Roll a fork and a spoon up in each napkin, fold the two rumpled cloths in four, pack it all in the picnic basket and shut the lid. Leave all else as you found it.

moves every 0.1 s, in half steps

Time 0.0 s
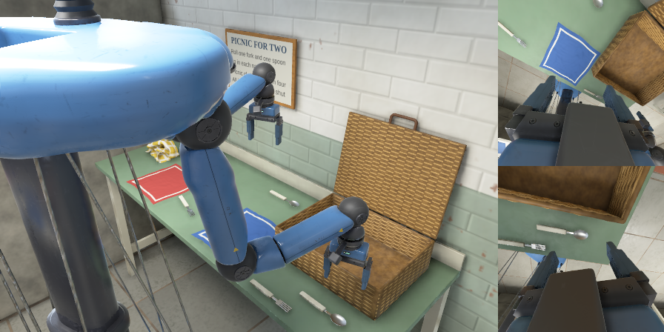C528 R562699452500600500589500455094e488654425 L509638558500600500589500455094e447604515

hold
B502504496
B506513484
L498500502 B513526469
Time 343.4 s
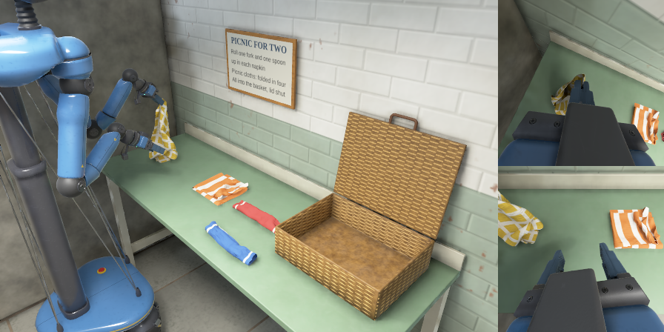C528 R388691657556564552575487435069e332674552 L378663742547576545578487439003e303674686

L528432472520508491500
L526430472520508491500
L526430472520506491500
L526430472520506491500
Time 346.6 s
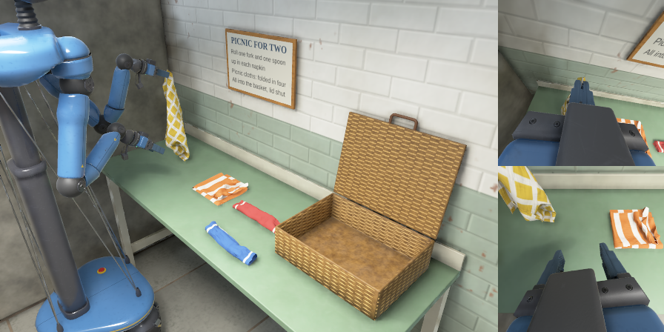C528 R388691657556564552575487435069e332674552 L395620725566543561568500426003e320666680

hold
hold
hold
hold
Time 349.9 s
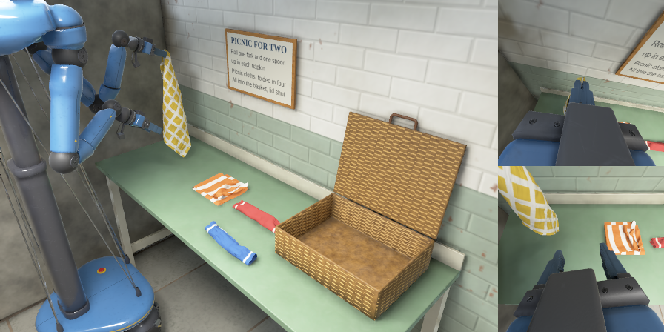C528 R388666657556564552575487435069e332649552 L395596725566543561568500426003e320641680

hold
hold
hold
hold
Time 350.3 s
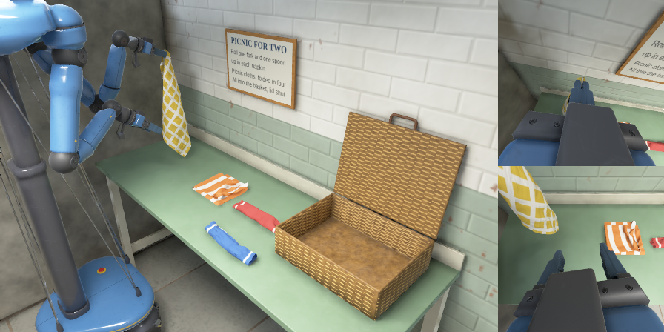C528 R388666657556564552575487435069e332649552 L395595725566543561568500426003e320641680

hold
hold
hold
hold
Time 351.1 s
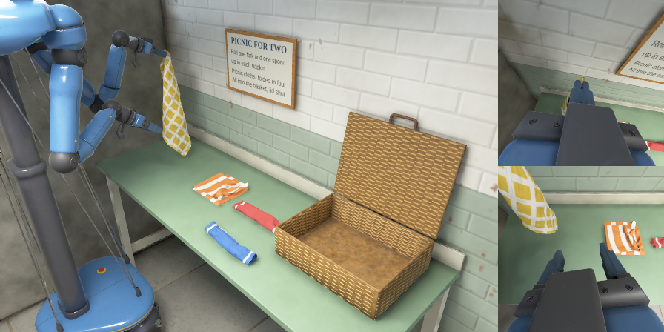C528 R388666657556564552575487435069e332649552 L395595725566543561568500426003e320641680

hold
hold
hold
hold
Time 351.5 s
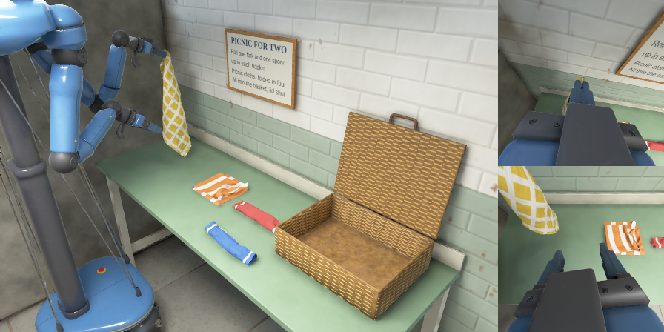C528 R388666657556564552575487435069e332649552 L395595725566543561568500426003e320641680

hold
hold
hold
L500498498498500498500
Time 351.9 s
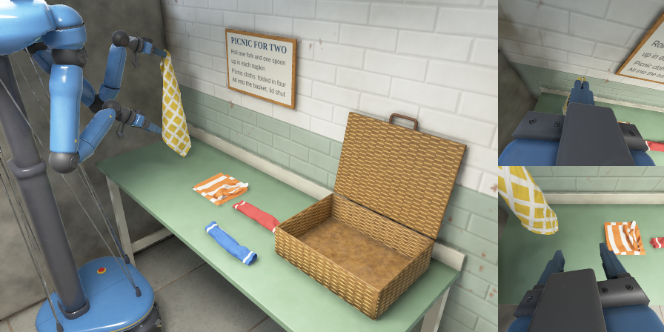C528 R388666657556564552575487435069e332649552 L395595725567543561568500426003e320641680

L500498498495496495500
L500498498489492492500
L502498498483488489500
L504498499478486485500
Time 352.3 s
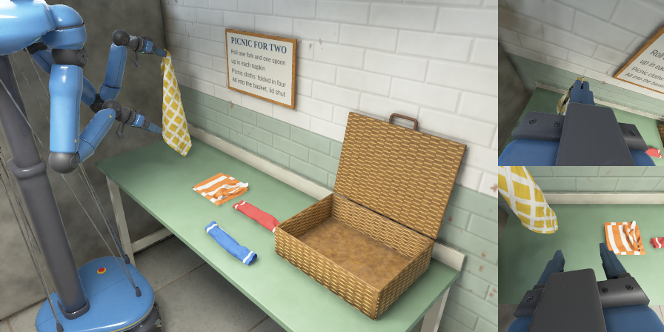C528 R388666657556564552575487435069e332649552 L395595724565544562573487432003e321640680

L504498499476484482500
L504498499476484482500
L505498497474482482500
L503498496474482482500
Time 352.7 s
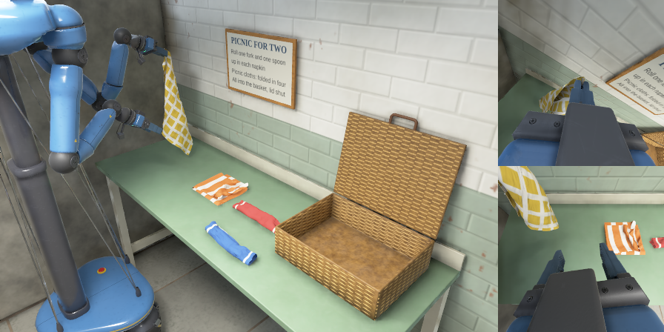C528 R388666657556564552575487435069e332649552 L396595724563547561577465447003e324639680

L503498496474482482500
L504498499474482482500
L504498499476484482500
L502498498476484482500
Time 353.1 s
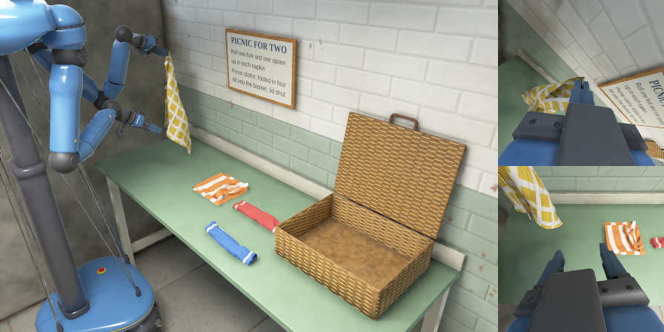C528 R388666656556564552575487435069e332649552 L397595723562550560577446466003e326637680

L503498496474482482500
L505498497474482484500
L505496497474482484500
L505496497474482482500
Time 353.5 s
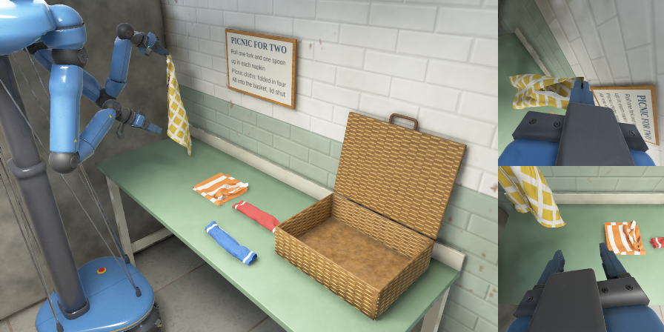C528 R388666657556564552575487435069e332649552 L398594723560554559573433486003e329635681

L505498497476484482500
L505498497476484482500
L505498497474482482500
L504498499476480482500
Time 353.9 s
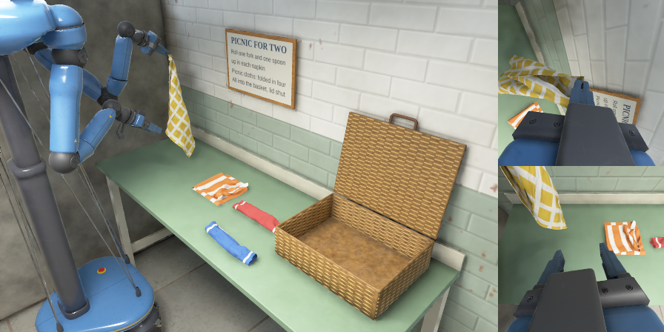C528 R388666657556564552575487435069e332649552 L399594722560557556562422512003e330633681

L502498498476480482500
L503498496476480482500
L505498497478480483500
L505498497478480483500
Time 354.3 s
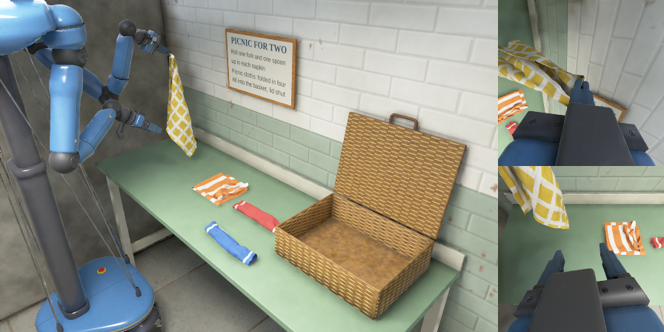C528 R388666657556564552575487435069e332649552 L400594722559558556547419535003e332632681

L503498496478478483500
L503498496478478483500
L503498496478478483500
L503498496478478483500
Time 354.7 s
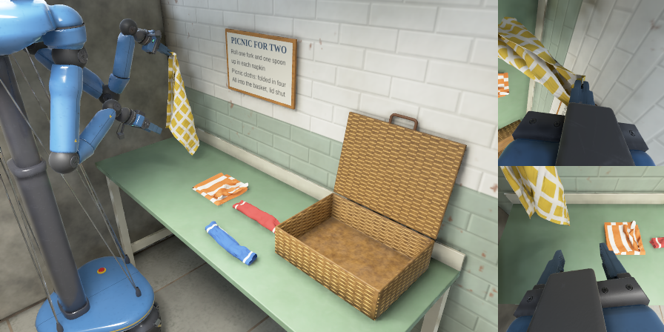C528 R388666657556564552575487435069e332649552 L401594721558560556531421553003e333631681

L505498497478480483500
L505500497478480483500
L503500496478478483500
L503498496478478483500
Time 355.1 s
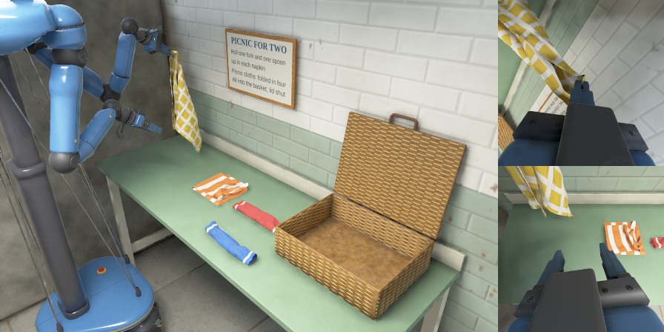C528 R388666657556564552575487435069e332649552 L402594720557562555508430571003e334629681

L503498496478480483500
L505498497478480483500
L505498497478478483500
L503498496478478483500
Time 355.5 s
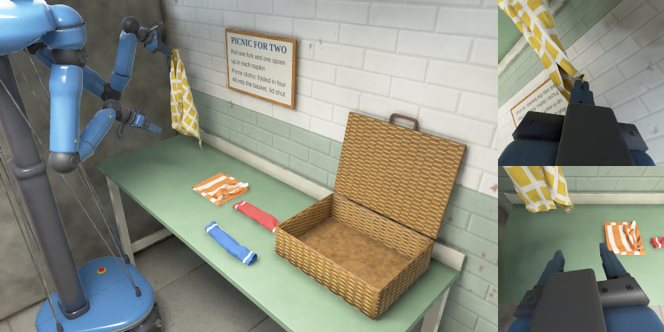C528 R388666657556564552575487435069e332649552 L403593720556563554487443581003e336628681

L503498496478480483500
L503498496480482483500
L502498498484484486500
L502500498489490490500
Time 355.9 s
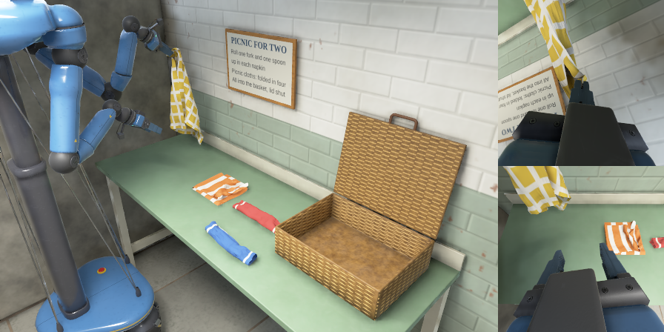C528 R388666657556564552575487435069e332649552 L403593719557564552470457585003e336627681

L500500498493494495500
hold
L500498500
hold
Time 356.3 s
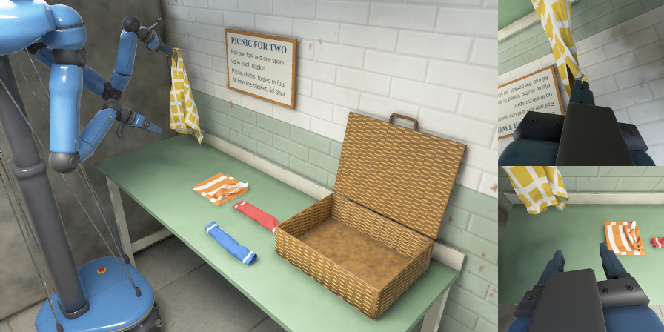C528 R388666657556564552575487435069e332649552 L403593719556564552468459585003e336627681

hold
hold
hold
hold
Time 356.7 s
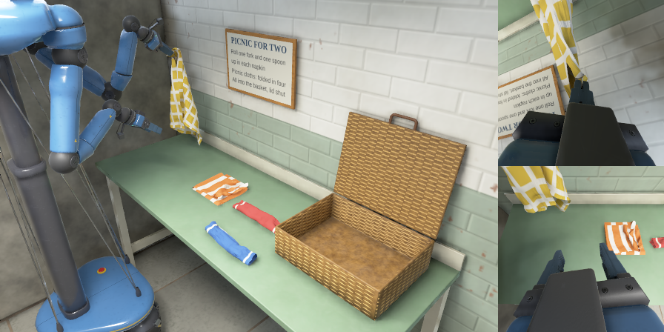C528 R388666657556564552575487435069e332649552 L403593719556564552468459585003e336627681

hold
hold
hold
hold
hold
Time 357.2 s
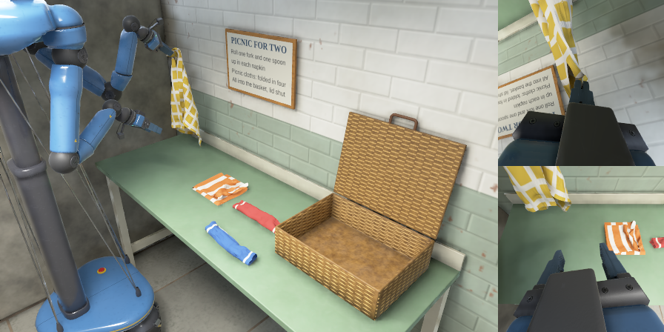C528 R388666657556564552575487435069e332649552 L404593719556564552468459585003e336627681

hold
hold
hold
hold
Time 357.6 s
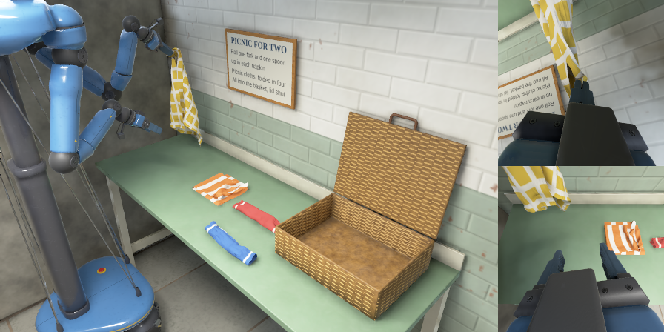C528 R388666657556564552575487435069e332649552 L403593719556564552468459585003e336627681

hold
hold
hold
hold
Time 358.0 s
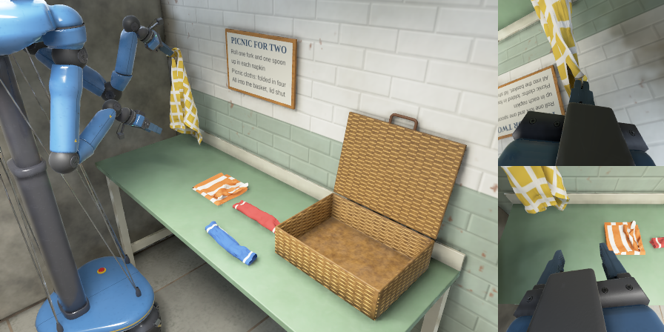C528 R388666657556564552575487435069e332649552 L404593719556564552468459585003e336627681

hold
hold
hold
hold
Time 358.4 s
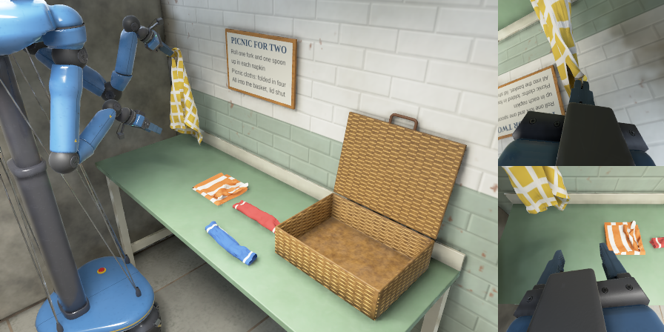C528 R388666657556564552575487435069e332649552 L404593719556564552468459585003e336627681

hold
hold
hold
hold
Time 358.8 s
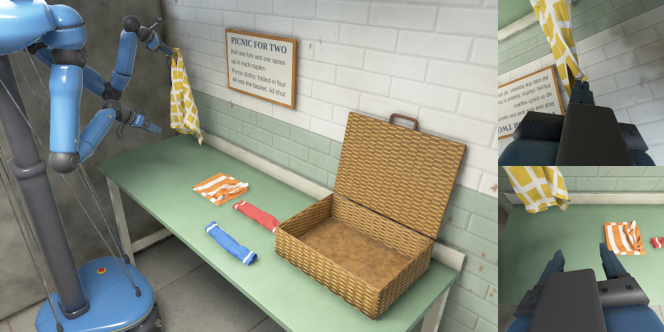C528 R388666657556564552575487435069e332649552 L404593719556564552468459585003e336627681

hold
hold
hold
hold
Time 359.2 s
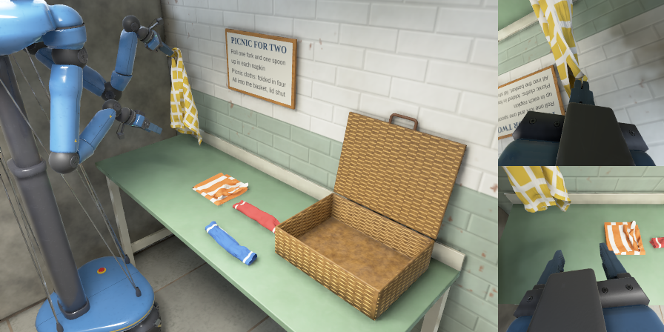C528 R388666657556564552575487435069e332649552 L404593719556564552468459585003e336627681

hold
hold
hold
hold
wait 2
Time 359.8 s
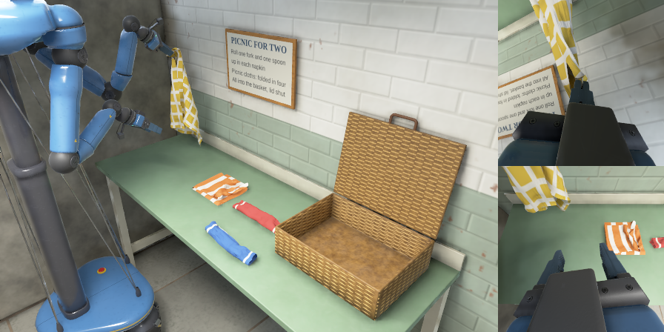C528 R388666657556564552575487435069e332649552 L404593719556564552468459585003e336627681

hold
hold
hold
hold
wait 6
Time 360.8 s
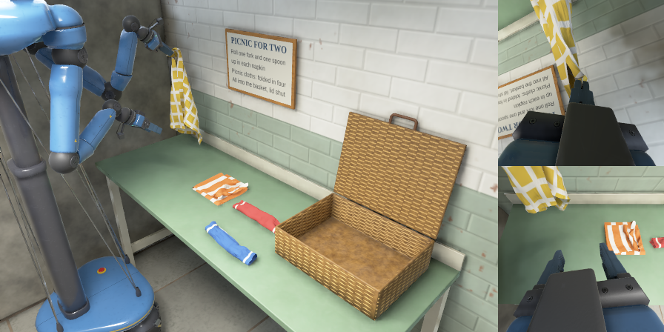C528 R388666657556564552575487435069e332649552 L404593719556564552468459585003e336627681

hold
hold
hold
hold
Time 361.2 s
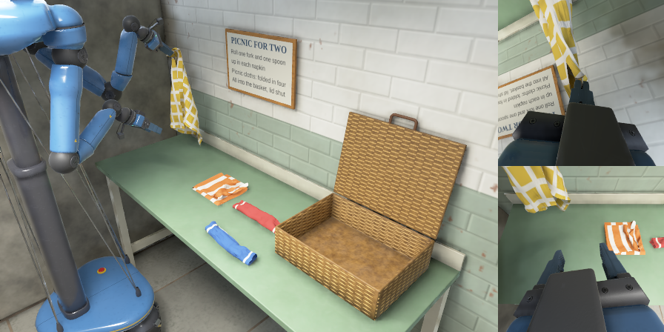C528 R388666657556564552575487435069e332649552 L404593719556564552468459585003e336627681

hold
hold
hold
hold
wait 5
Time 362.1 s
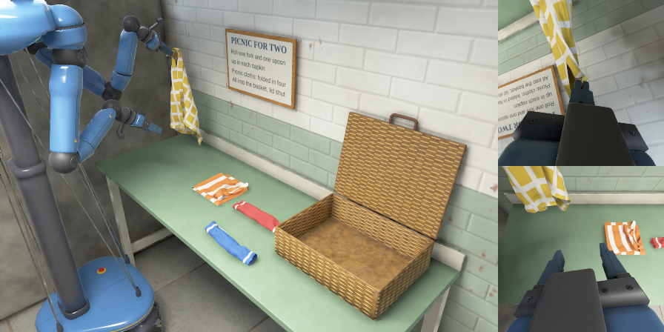C528 R388666657556564552575487435069e332649552 L404593719556564552468459585003e336627681

hold
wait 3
R500500502501500496500 L500498500
R501500506499498494500 L500494500500500498500
R503502510498496488500 L498490500
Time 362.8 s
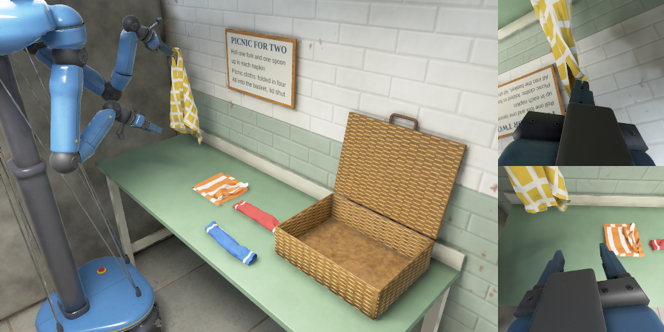C528 R388666657558563552575484436069e333649552 L404592719557564552468459585003e336627681

R504502513499496482500 L498488500500500498500
R506502517499494478500 L500484500503498496500
R507502519498492475497 L500482500
R507502519496492473500 L500482500503500496500
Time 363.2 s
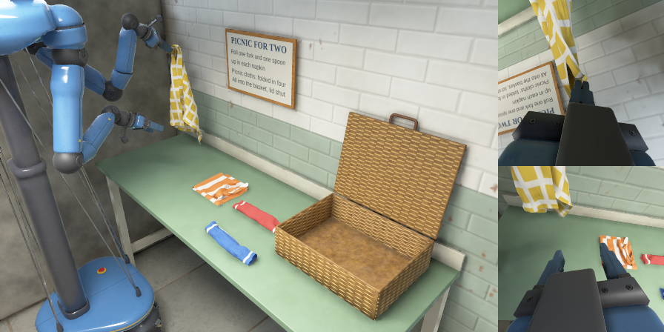C528 R390667661566552554574469440069e336649552 L403589719558562553467459585003e338626681

R505502521498494473500 L500482500503500496500
R505502521498494473500 L500482500503500496500
R505502521496492473500 L498482500503500496500
R505502521496492471500 L498480500
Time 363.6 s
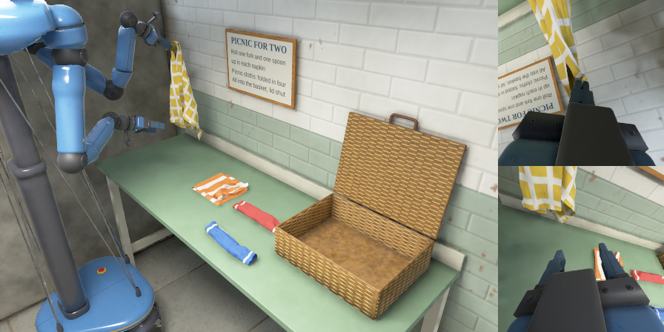C528 R391667666572539557569452445066e338650553 L403585719559559554466458584003e339624681

R505502521498492471500 L500480500502500498500
R505502521498492473500 L500482500503500496500
R505502521498492473496 L500482500503498496500
R505500521498494473500 L500482500503498496500
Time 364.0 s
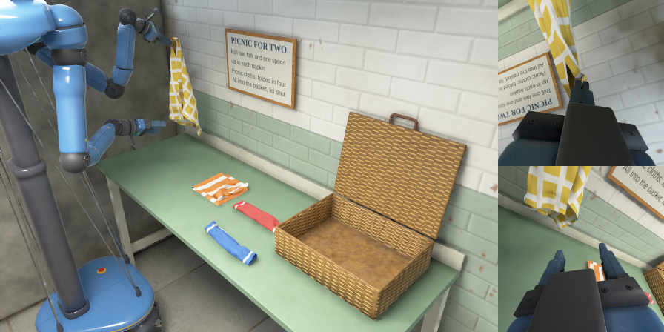C528 R392668671576524561560438450066e340651555 L404581719560557556464457583003e341622681

R505500521498494473500 L498482500503500496500
R503502521496492473500 L498480500503500496500
R503502521496492473500 L500480500503500496500
R503502521498494473500 L500482500503500496500
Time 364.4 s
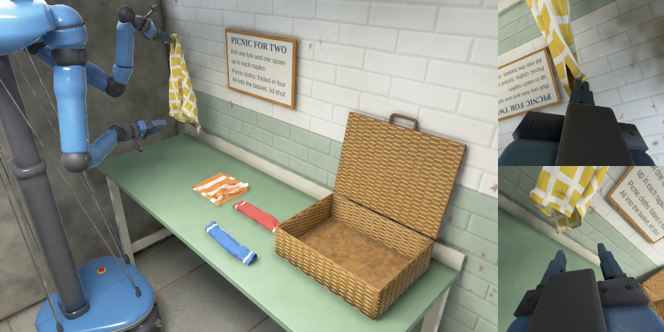C528 R393668676576510564548425455062e340652559 L403577719562555557463456582003e342621681

R505502521498494473500 L498484500
R505502523498496471500 L498488500502500498500
R505502523498500471497 L500490500
R507500523498504471500
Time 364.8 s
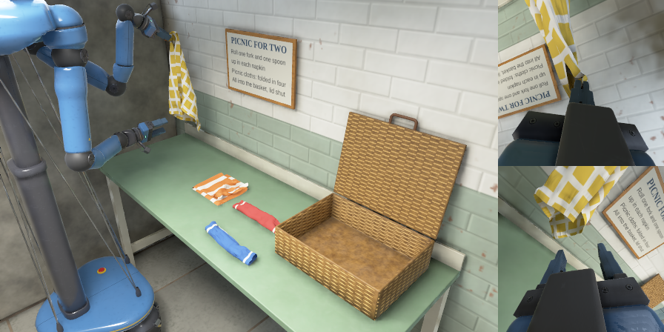C528 R394669681575494566531415457062e340654564 L403574719562553557463455582003e343619681

R509500524498506471500 L500496500
R508498525500506472500
R508498525500508470500
R508500525500508470500
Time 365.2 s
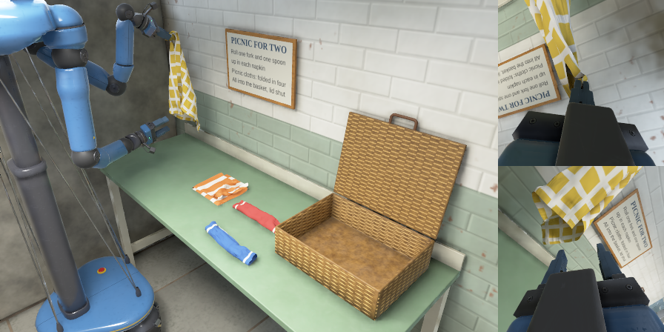C528 R396669687575476561508411456059e341656574 L403574719562553557463455582003e343619681

R508500525500508472500
R506500525500506472500
R506500525500506470500
R506500525498508469500
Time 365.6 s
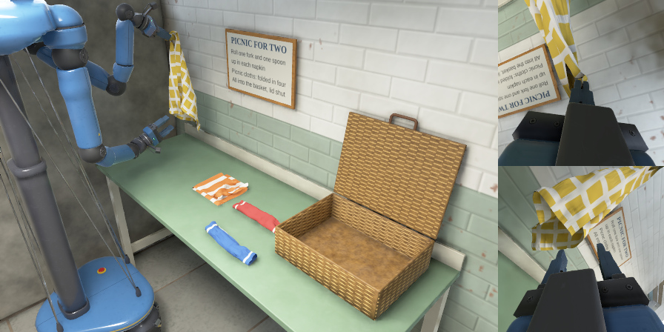C528 R398669692571459557485412456059e343657587 L403574719562553557463455582003e343619681

R506500525498508471500
R506500525500506472500
R504500525500506472500
R503500523500506474500
